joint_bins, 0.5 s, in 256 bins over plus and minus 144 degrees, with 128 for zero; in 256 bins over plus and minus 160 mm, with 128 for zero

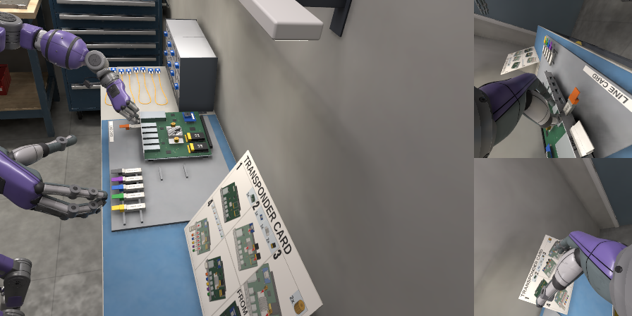R joints 38 75 41 139 -115 95 -42, 421 -356 414, 86 43 -27, 35 -89 -30, 96, tips 15 -12 123, 21 106 124, 4 106 125, -13 107 122. L joints 110 79 -100 100 126 -34 -108, 530 316 73, 64 2 -77, 0 100 2, 11, tips 17 -29 125, 15 -66 125, 6 -44 65, -10 -42 57. Torso joints 439. Base. Camera 487 -845 815, 28 74 -61, 96 -27 11

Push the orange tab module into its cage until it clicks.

128 128 128 128 128 128 128 255 128 128 128 128 128 128 128 128 128 128 128 128 128 128 128 128 127 128 130 30 127 130 128 128 126 128 128 129 134 128 129 134 128 128 128 128
